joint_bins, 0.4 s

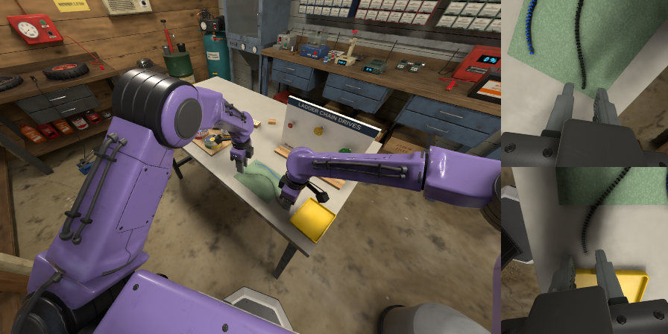R joints 118 13 56 98 -42 -74 16, 460 -13 866, 0 0 -100, 96 -27 0, 28. L joints 134 -7 0 84 22 -58 -79, 572 203 869, 0 0 -100, -100 9 0, 28. Torso joints 680. Base. Camera 126 24 1395, 64 20 -74, 30 -95 0

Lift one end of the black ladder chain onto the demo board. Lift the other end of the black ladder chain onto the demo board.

123 126 126 127 120 135 127 77 121 126 125 125 131 132 138 76 128 128 128 128
